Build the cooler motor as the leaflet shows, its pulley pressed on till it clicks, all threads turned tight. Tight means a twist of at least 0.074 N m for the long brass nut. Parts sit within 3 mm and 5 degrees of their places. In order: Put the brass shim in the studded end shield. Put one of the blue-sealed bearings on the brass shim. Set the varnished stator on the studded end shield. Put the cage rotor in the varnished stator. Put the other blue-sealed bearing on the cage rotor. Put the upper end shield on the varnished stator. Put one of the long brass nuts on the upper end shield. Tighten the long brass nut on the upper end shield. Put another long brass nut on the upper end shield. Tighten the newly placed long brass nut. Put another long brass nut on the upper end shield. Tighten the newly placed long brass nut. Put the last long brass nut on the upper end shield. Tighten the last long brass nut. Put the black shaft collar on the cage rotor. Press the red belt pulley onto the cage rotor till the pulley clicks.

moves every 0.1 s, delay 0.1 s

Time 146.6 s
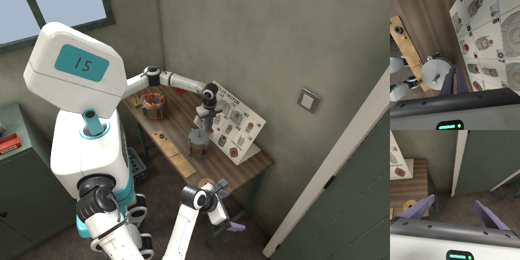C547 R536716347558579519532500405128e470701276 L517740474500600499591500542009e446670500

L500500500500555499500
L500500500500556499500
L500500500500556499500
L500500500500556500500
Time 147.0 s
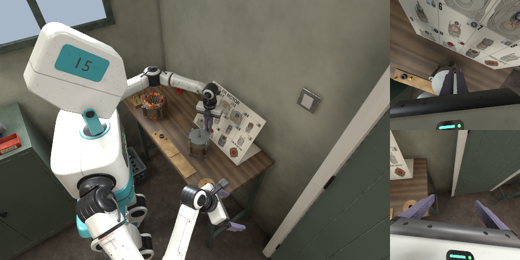C547 R536716347558579519532500405128e470701276 L517740474500600499588500453009e447670500

L499500500500556499500e500495501
L499500500500555499500
L499500500501555500500
L499500500501556500500
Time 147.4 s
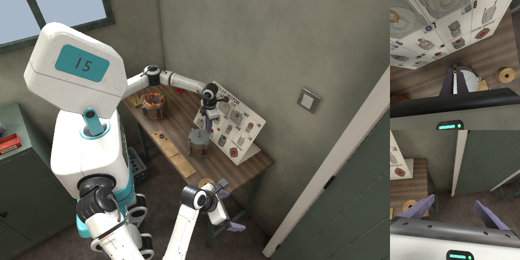C547 R536716347558579519532500405128e470701276 L517740474500600499535499406009e447669500

L499500501500556500500
L499500501500556500500
L499500501500555500500
L499500501500555500500
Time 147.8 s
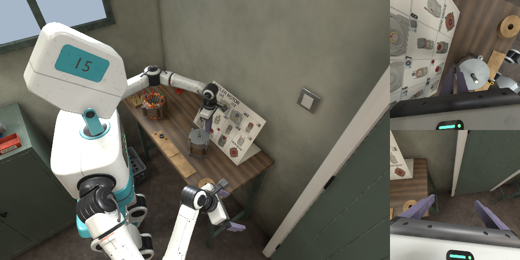C547 R536716347558579519532500405128e470701276 L517740474500600500444500417009e447669500

L499500501500556499500
L499500501500556499500
L499500501500555500500
L500500501501555500500
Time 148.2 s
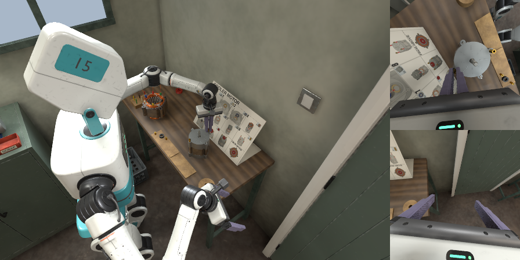C547 R536716347558579519532500405128e470701276 L517740473501600499403500476009e446669501

L500500501501556500500
L500500501501556500500
L500500501500556499500
L500500501500556499500
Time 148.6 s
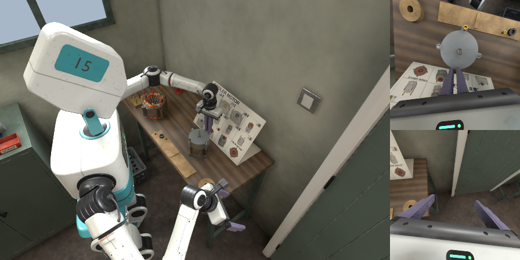C547 R536716347558579519532500405128e470701276 L517740473500600499423500564009e447670500

L500500501501553499500
L500500501501540500500
L500500501500524500500
L500500501500511500500
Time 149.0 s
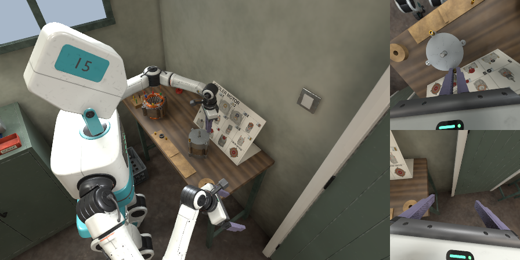C547 R536716347558579519532500405128e470701276 L517740474500600500479500598010e447670500

L499500501500504500500
hold
hold
L499500501500500500514
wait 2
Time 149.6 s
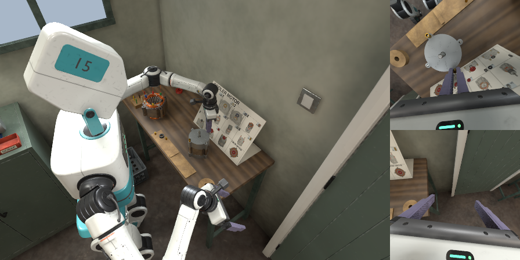C547 R536716347558579519532500405128e470701276 L517740474500600499485501599010e446670501

hold
hold
hold
L500496499500499500500
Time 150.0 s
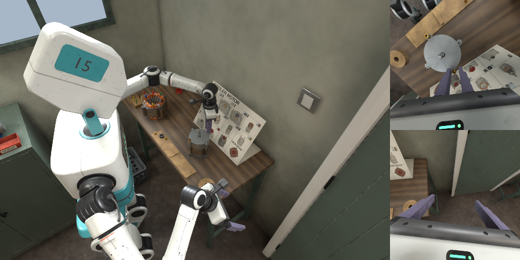C547 R536716347558579519532500405128e470701276 L517740474500600499485501599024e446670501

L500490499500498500500
L496481500500490500500e498489504
L490472502500478500500e493485507
L479474504500467500500e483486515
